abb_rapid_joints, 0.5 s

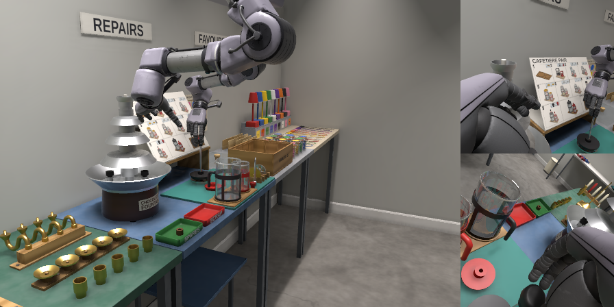R joints 8 22 69 55 -96 -118, 344 -358 199, 0 0 -100, -31 95 0, 35, tips 15 22 124, 23 71 125, 5 72 125, -11 40 66, -27 38 59. L joints -45 6 131 69 -55 -30, 200 83 362, -6 -73 -68, -92 31 -25, 96, tips 15 11 123, 26 -103 125, 5 -104 125, -16 -104 122, -40 -101 104. Torso joints 767. Base. Camera -461 1006 513, 43 -88 -23, -90 -44 1
T_ROB_R: MoveAbsJ [7.6,21.9,69.3,55.3,-95.7,-117.5], vmax, fine, tool0;
T_ROB_R: g_MoveTo 34.9;
T_ROB_R: Set_thumb [14.9,21.6,124.0];
T_ROB_R: Set_index [22.7,71.4,125.3];
T_ROB_R: Set_middle [5.0,71.6,124.9];
T_ROB_R: Set_ring [-11.3,40.3,65.8];
T_ROB_R: Set_little [-27.1,37.8,59.0];
T_ROB_L: MoveAbsJ [-45.0,5.7,131.1,68.6,-54.6,-29.6], vmax, fine, tool0;
T_ROB_L: g_MoveTo 96.0;
T_ROB_L: Set_thumb [15.1,10.8,123.4];
T_ROB_L: Set_index [25.6,-102.6,125.4];
T_ROB_L: Set_middle [5.0,-104.2,125.3];
T_ROB_L: Set_ring [-15.9,-104.2,121.7];
T_ROB_L: Set_little [-39.6,-101.3,103.5];
Set_torso [766.9];
Set_base [0.0,0.0,0.0];

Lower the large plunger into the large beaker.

T_ROB_R: MoveAbsJ [7.8,21.9,69.3,55.3,-95.8,-117.5], vmax, fine, tool0;
T_ROB_R: g_MoveTo 20.7;
T_ROB_R: Set_thumb [15.0,27.3,124.0];
T_ROB_R: Set_index [22.2,61.8,125.3];
T_ROB_R: Set_middle [5.0,63.7,124.9];
T_ROB_R: Set_ring [-11.7,40.2,65.0];
T_ROB_R: Set_little [-27.4,37.7,59.1];
T_ROB_L: Set_thumb [15.2,10.9,124.1];
T_ROB_L: Set_index [25.8,-104.4,125.5];
T_ROB_L: Set_middle [5.0,-104.4,125.3];
T_ROB_L: Set_ring [-16.0,-104.3,121.7];
T_ROB_L: Set_little [-39.4,-101.6,103.9];
Set_base [-0.1,-0.2,0.0];
